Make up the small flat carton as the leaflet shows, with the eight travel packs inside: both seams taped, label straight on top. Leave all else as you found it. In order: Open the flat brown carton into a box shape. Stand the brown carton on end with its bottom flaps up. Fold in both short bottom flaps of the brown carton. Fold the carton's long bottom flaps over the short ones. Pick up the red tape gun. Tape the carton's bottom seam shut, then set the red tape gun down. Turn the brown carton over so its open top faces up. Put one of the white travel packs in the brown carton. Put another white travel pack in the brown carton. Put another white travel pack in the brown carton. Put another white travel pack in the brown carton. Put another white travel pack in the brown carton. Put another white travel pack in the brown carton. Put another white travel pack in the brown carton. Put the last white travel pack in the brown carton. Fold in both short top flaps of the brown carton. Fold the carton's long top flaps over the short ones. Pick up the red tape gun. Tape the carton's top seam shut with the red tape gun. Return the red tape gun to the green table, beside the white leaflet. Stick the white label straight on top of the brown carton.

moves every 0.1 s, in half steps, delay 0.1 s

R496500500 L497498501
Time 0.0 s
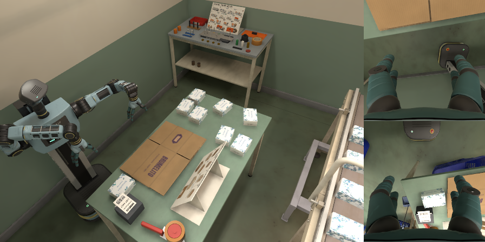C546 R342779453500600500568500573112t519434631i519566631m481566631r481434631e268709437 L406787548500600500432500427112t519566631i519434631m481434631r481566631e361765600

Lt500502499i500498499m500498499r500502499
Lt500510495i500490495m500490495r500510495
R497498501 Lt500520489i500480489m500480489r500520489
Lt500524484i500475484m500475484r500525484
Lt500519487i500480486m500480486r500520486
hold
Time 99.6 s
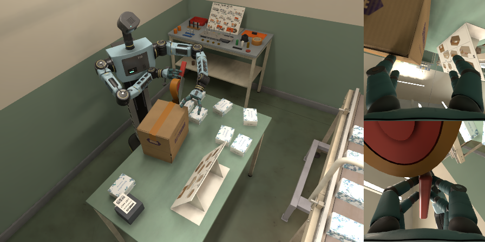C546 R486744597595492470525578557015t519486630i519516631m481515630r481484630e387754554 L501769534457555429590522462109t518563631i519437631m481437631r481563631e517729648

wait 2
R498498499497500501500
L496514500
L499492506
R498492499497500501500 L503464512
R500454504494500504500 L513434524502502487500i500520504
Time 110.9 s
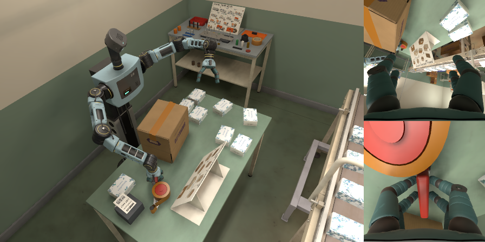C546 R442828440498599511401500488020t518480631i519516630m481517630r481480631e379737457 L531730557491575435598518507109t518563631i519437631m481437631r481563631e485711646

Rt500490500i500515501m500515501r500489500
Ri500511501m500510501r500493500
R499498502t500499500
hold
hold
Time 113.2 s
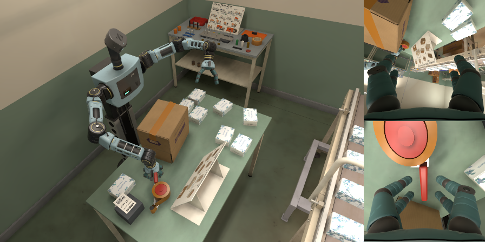C546 R442811437499599512401500488047t518468631i519531631m481531631r481469631e375730455 L528733557487572432598519501112t518567630i519434631m481434631r481566630e485713649

R493430492529510496500t500471500i500532499m500532499r500468499 L430598515465538507500
R486448515538514494500t500480498 L429600512464538509500
R482464531546516493500 L427600509465536507500
R481470540548518492500e486504497 L423602507465534507500
R481472544550518493500 L416602508464526505500
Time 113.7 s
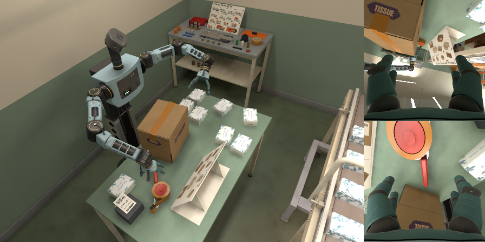C546 R441797437504594533400505496112t518433630i519568630m481567630r481433630e373728455 L513754558464553423593520470112t518568630i519432630m481432630r481568630e481726658

R480472546550518493500 L408600515466516501500
R479472548552518494500 L399588533467506499500
R478474549552518494500 L390576551467498495500
R478474549552518494500 L387564567468494493500
R478476549550518493500 L386560573469494491500
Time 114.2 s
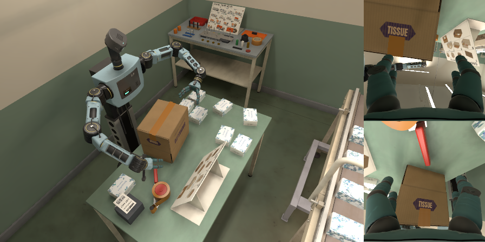C546 R438792445512580559401508510112t518432630i519568630m481568630r481432630e369730454 L497771562457536417590513458112t518568630i519432630m481432630r481568630e475731666

R479474548551518492500 L397566561472494493500
R479476548551518492500 L410580538476494495500
R481476548553518492500 L433598505484496497500
R481476548552518494500 L452606479
R481476548552518494500 L470584474
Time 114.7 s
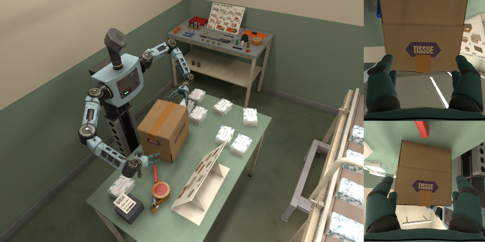C546 R434786455524555580403508524112t518432630i519568630m481568630r481432630e362734454 L478785571462521410592501461112t518568630i519432630m481432630r481568630e465730675

R481480548550518493500 L484550483
R483496552546516493500
R489520555538514494500
R501558558526510497500
R512586557
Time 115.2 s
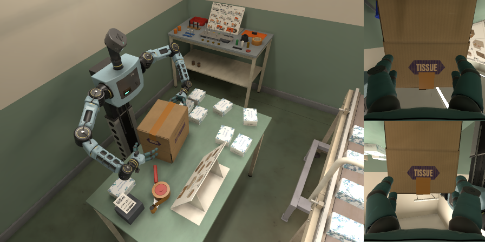C546 R432783465536527589407502537112t518432630i519568630m481568630r481432630e354738455 L474795568462520410592500461112t518568630i519432630m481432630r481568630e470735671

R512576544
R507548526
hold
R497506505
hold
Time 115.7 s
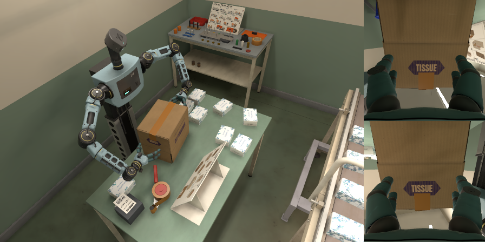C546 R434795472538521590408500539112t518432630i519568630m481568630r481432630e356744456 L474795568462521410592500461112t518568630i519432630m481432630r481568630e470735671

hold
hold
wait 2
L500498500
hold
hold
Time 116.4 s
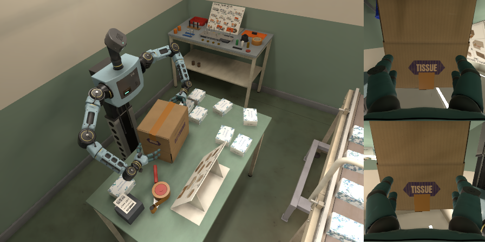C546 R434795472538521590408500539112t518432630i519568630m481568630r481432630e356744456 L474795568462521410592500461112t518568630i519432630m481432630r481568630e470735671

hold
hold
R504508515504500497500 L491508487497500501500
R510516529508500497500 L485516472492500503500e521520475
R516522541511500496500 L481522462489500504500e528526465
R517522542511500496500 L482522460489500504500
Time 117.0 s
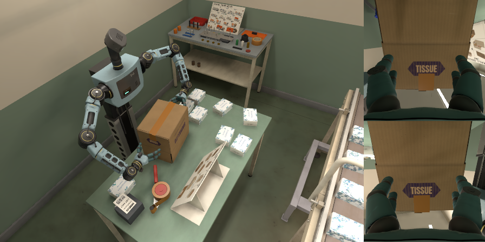C546 R434796474538519590408500539112t518432630i519568630m481568630r481432630e357745456 L474796566462519410592500461112t518568630i519432630m481432630r481568630e471736669

R514516536 L484516465
R510508529504500497500 L486508473496500503500
R506502525 L487502480
R504498520 L490500484
R504498515
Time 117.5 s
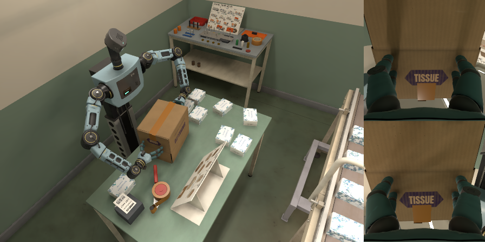C546 R438799481539514591408500539112t518432630i519568630m481568630r481431630e359748457 L471799559461514409592500461112t518568630i519432630m481431630r481568630e475741664

R502494510503500499500e505496498 L495496491497498501500
R503478512515500496500r500503501 L495478491488498507500m500503501
R503460512529500496500 L494460490479498516500
R503450512532500507500r500504501 L494448490483498530500m500504502
R501448512531500524500 L493446492497498538500m500505502
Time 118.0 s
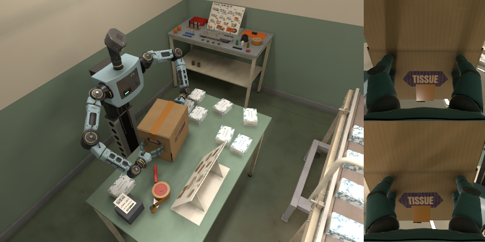C546 R438797481539508592408498540112t518432630i519568630m481569630r481430629e359748457 L471797559461508408592501461112t518568630i519432630m481429629r481568630e475741664

R501452512526500537500i500499500m500498501 L495450493509498545500
R501456512523500545500t501500501r500504502 L495456493517498548500m500506502
R501464512521498548500 L495462493518500549500
R502468510521498548500 L495468493520500550500m500506503
R502476510523498549500t500504502i500491503m500491503r500509503 L495474493520498550500m500507503
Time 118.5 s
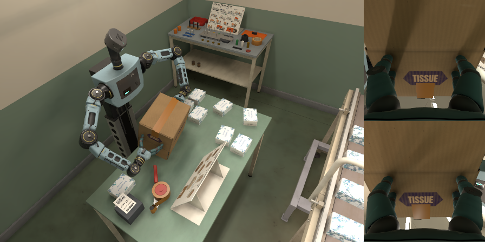C546 R438788482540501592412471538112t519432630i519569630m481569630r481431629e357745456 L470788558461500408588529463112t518568630i519431630m481430629r481568630e474739665

R502482510523500549500t500510503i500484505m500484505r500516505 L495480493520498550500
R501488512523500549500i500486505m500486505r500515505 L495488493520498550500i500501500
R501494512521500548500t500506502i500491503m500491503r500509503 L494494495520500550500m500507503
R503500512521500548500t500501500i500497501m500497501r500502501e510492498 L493500492520500550500
R503504512520500550500t500498500i500499500m500499500r500499500 L493502492521500548500
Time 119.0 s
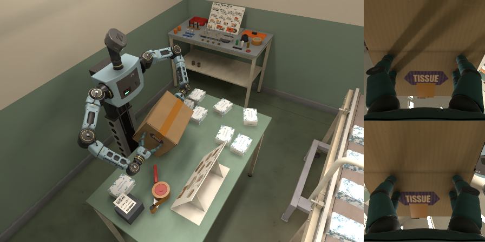C546 R438785481539500592427439531109t519438632i519562632m481562632r481439632e357743456 L471785558461500408573562470112t518569629i519433630m481432630r481569629e473737667

R503506512520500550500i500501500m500501500r500499500 L493504492521500548500
R503506512520500550500t500498499m500502499r500498499 L493504492521500548500t500498501r500498501
R503506512520500550500t500498499i500502499r500498499 L493506492521500548500
R501506512520500550500i500502499m500503499r500497499 L493506492521500548500r500497501
R502506510520500550500t500498499i500503499 L493506492521500548500t500497502e512502486
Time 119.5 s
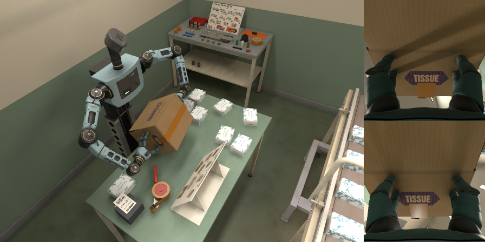C546 R438786482539500592452414520112t519436631i519563632m481563632r481437632e358742455 L471786558461500408548586480112t519569629i519433630m481432630r481570629e474738666

R504506511520500550500r500497499 L493504492521500548500r500497502e511500487
R504506511520500550500 L493504492521500548500t500497502i500499501r500497502e511500487
R503506512520500550500t500499500m500502499r500497499 L493504492521500548500e510500489
R501506512520498550500 L493506492521500548500t500496501r500496501
R501506512520498550500t500499500 L493504492521500548500i500499500
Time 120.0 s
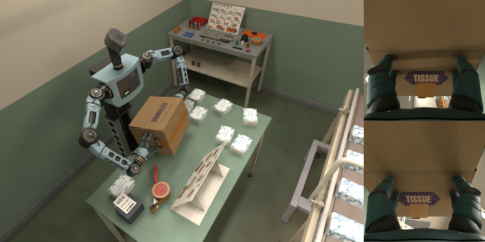C546 R438788481540500592487401505112t519434631i519565631m481565631r481436631e360742455 L471788558461500408513599495112t519569630i519432631m481432630r481569630e475737664

R503506512520498550500 L493506492520500550500
R503506512520500550500m500502500e516494499 L493504492520500550500r500497501
R503508512520500550500 L495504493521500548500
R503508512520500550500 L495504493521500548500i500500499
R501506512520498550500 L493504492521500548500
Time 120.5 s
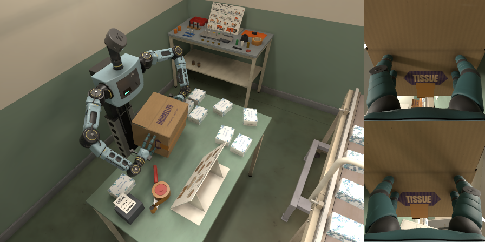C546 R438789481539500592517402492112t519434631i519565631m481565631r481436631e361741455 L471789558461500408483598507112t519568630i519431631m481432630r481568630e476737663

R501506512520498550500 L493506492520500550500
R501506512520498550500 L493506492520500550500
R503506512521498548500 L493504492521500548500
R504506511521500548500 L493502492521500548500
R504504511521500548500 L493502492521500548500i500501500r500497502
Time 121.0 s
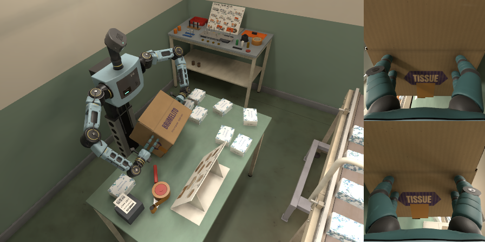C546 R438791482539500592551417478112t519434631i519566631m481566631r481435631e363741455 L471791558461501408449583522112t519568630i519431630m481432630r481568630e477737662

R501504512520498550500 L493504492520500550500
R501504512520498550500 L495504493520500550500
R501508512520498550500 L495508493518500549500
R503514512521498548500 L495512493518500549500i500500501
R503518512521498548500 L493516492520500550500
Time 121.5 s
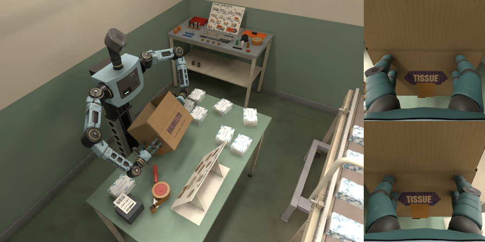C546 R438792481539500592573439469112t519433631i519566631m481566631r481435631e364741455 L471792558461501408427561531112t519568630i519432629m481432630r481568630e478738661

R501522512521498548500e527506504 L493520492520500550500
R501528512520500550500 L493526492520500550500
R503532512520500550500 L495530493520500550500
R503538512520498550500e523528511 L493536492520500550500i500501500
R503540512521498548500 L495540493519500547500r500496501
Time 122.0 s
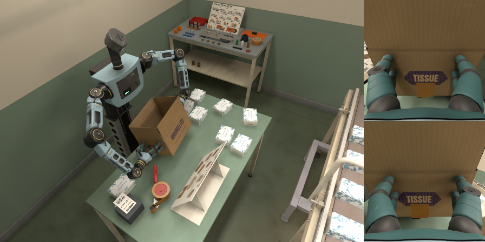C546 R438798482539500592589475462112t519433631i519566631m481566631r481435631e369744456 L471798558461501408411525538112t519568630i519432630m481432630r481568630e480740657

R502540510513500542500 L493540492522500537500
R502538510501500534500 L495536493523500525500
R500536509490500524500 L494534495524498510500m500505502e503502495
R499532506480500517500 L496530498525498499500m500504501r500497501e497498505
R497522501481500511500e495494497 L498522504520500496500e497498512
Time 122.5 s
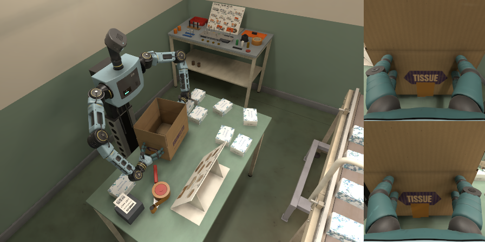C546 R438806481539506592592499461112t519433631i519567631m481567631r481434631e371746458 L471806559461507408408501539112t518568630i519431629m481434631r481567630e481742655

R495510496e493498496 L502510510i500502501r500501500
R490496484e490498497 L506494519m500497499r500502499
R485482471 L510482529m500496499
R480468459 L515468543t501500500r500502499
R479462456t500499499i500502499m500501499r500498499 L517462548t500502499i500499500e469480549
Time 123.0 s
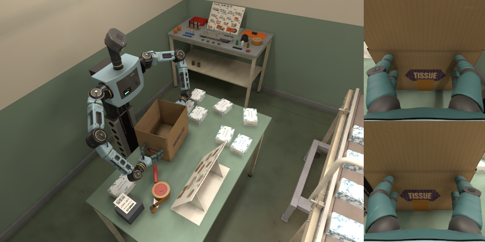C546 R437807478539514591592500461112t519433631i519566631m481567631r481434631e368745457 L472807562461514409408500539112t519566631i519433630m481434631r481567630e479739659

R483468467 L511468537e474484540
R489480481 L506482523
L502492510500500500500t500501500
hold
hold
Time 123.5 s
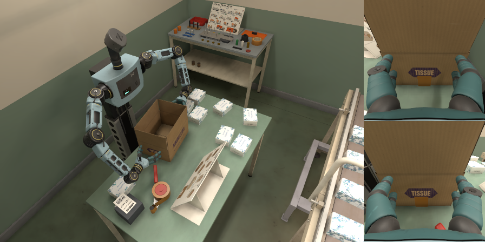C546 R434802473539514591592500461112t519432630i519568630m481568630r481432630e367743456 L474802567461514409408500539112t519568630i519432630m481432630r481568630e475737664

hold
L497498501
hold
hold
hold
L497498501
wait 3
R491454500494492490500 L509474509496512489500
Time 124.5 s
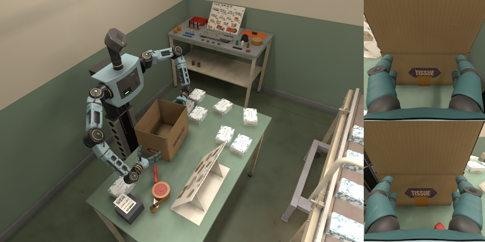C546 R434802473539514591592500461112t519432630i519568630m481568630r481432630e367743456 L474802567461514409408500539112t519568630i519432630m481432630r481568630e475737664

R482410500488482479500 L520448519494522477500
R475374501484476470500 L528426525491532469500
R470360503481474466500 L530418530490534466500
R468354502480472464500 L530416530491536464500
R470352503480472464500 L531416528491536464500
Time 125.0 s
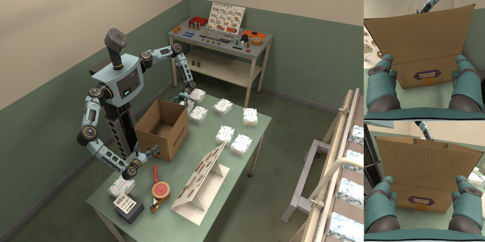C546 R431784473531517594594482472112t519432630i519568630m481568630r481432630e356732454 L478791571450517415417516553112t519568630i519432630m481432630r481568630e473732668

R470354503480470464500 L532420527489538463500
R470358503480470464500 L528428525489538463500
R472378502480470464500 L527438522489538463500
R474402503480470464500 L524448519489538463500
R479440506479470465500e502476501 L522458515491538464500
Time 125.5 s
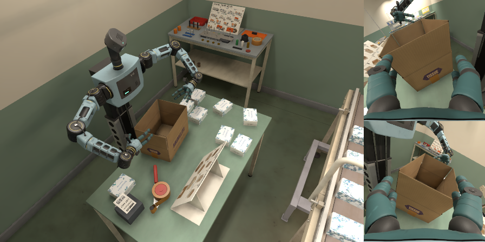C546 R425757473518525595590457495112t519432630i519568630m481568630r481432630e348724454 L484777576436526428439539569112t519568630i519432630m481432630r481568630e474729667

R483470507477470464500 L519466511491538464500
R487492509477468464500 L518472509491538464500
R487504509476468466500 L518476509489536463500
R488508507476468466500 L517476511489536463500
R487508509476470466500 L517476511489536463500
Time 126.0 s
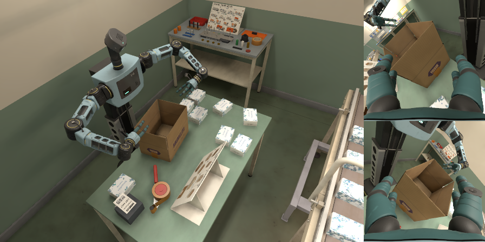C546 R422753474506537593576438520112t519432630i519568630m481568630r481432630e349721454 L488771579427539444469555577112t519568630i519432630m481432630r481568630e478727663

R487508509476470466500 L515476510491538464500e518482473
R487508509476470466500 L515476510491538464500e519480471
R488508507475470465500 L515476510491538464500e518478473
R488508507475470465500 L515476510491536464500
R488506505475470465500 L515474510489536463500
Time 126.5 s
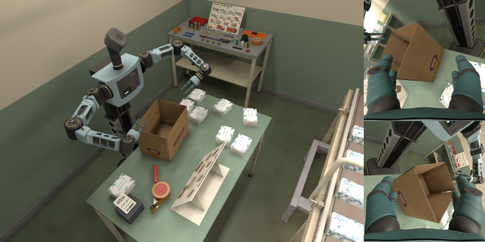C546 R420755476497551586553428545112t519432630i519568630m481568630r481432630e349721454 L491767581426554459504564577112t519568630i519432630m481432630r481568630e481724659

R491504505476470466500 L513476509489536463500
R492502503476468466500 L513476509491536464500
R493502501476468466500 L513476509491536464500
R494500499475470465500 L512478508491538464500
R495498497474470467500 L512478508489538463500
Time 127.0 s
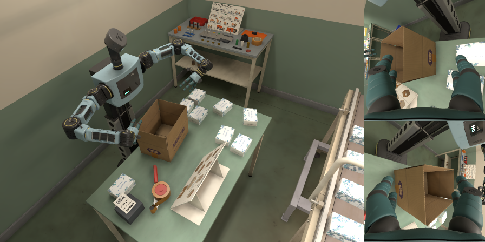C546 R418756476494566575524428565112t519432630i519568630m481568630r481432630e347720455 L495763583433569472538564567112t519568630i519432630m481432630r481568630e482721656

R495496496470470470500 L510478507491538464500
R497494492468470473500 L510478507491536464500
R498492490468470475500 L510478507491536464500
R501490489465470476500 L509480509491536464500
R502488487465470476500 L508478506489536463500
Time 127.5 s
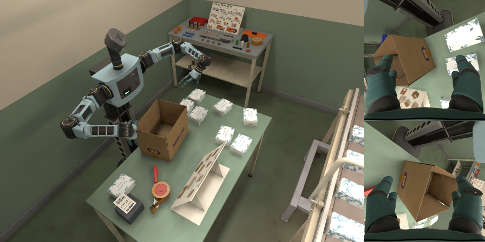C546 R418756474495579561499439579112t519432630i519568630m481568630r481432630e345719455 L497759584444581482565556551112t519568630i519432630m481432630r481568630e482718656

R503488486465470476500 L506480505489536463500
R503486484465470476500 L506480505489536463500
R504484482465470476500 L505480507491536464500
R505484480465470476500e494486504 L505482507491538464500
R505482480465470476500 L505482507491538464500
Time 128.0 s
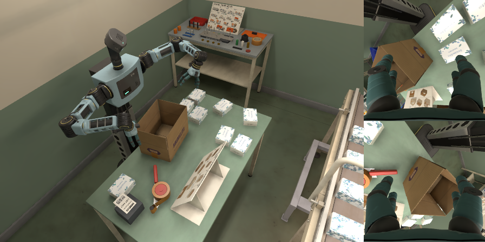C546 R419754470499593537470464588112t519432630i519568630m481568630r481432630e344717455 L500756585464592488589538526112t519568630i519432630m481432630r481568630e481717658

R505484480467470477500 L505482504490536466500
R503484479467470477500 L505482504490536466500
R503484479466470474500 L505482504489536463500
R505484480466470474500 L504482506489536463500
R505484480465470476500 L504482506489536463500
